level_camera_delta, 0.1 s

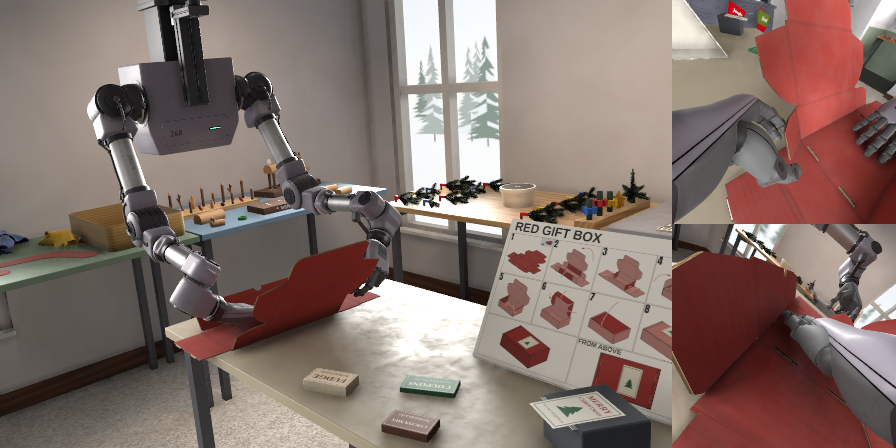R -273 642 1515, 18 97 15, 72 -24 65, 31, tips 56 104 74, 30 144 96, 5 155 100, -20 145 96, -44 123 85. L -8 553 1615, -69 71 -15, -33 -13 93, 45, tips 15 -16 124, 23 -77 125, 5 -76 125, -11 -41 66, -27 -38 60. Base. Camera 1366, -2 23 97, 100 9 0

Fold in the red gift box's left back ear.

R498504501498501503485t500500500i500499501m500490511r500499502l500500500 L458485507495492515501t500500500i500500500m500499500r500500500l500500500
